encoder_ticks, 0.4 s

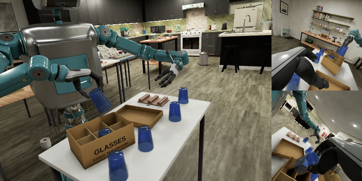R joints 59 39 -54 113 92 -53 -30, 430 -16 256, 4 42 -91, 8 90 42, 44, tips 15 16 124, 21 75 125, 4 74 125. L joints 31 60 -18 73 127 -82 -19, 443 347 209, -40 -75 -53, -88 47 -1, 81, tips 15 1 124, 21 -94 126, 4 -95 125. Torso joints 285. Base. Camera 1121 -294 498, -77 55 -33, 60 79 -8
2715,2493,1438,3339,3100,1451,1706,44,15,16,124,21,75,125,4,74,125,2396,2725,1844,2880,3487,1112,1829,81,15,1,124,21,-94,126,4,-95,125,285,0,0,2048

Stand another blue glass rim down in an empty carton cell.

2779,2478,1360,3469,2739,1322,2238,29,17,35,121,20,64,123,4,69,124,2402,2802,1875,2831,3374,1060,1562,81,15,2,124,21,-94,126,4,-95,125,285,0,0,2048
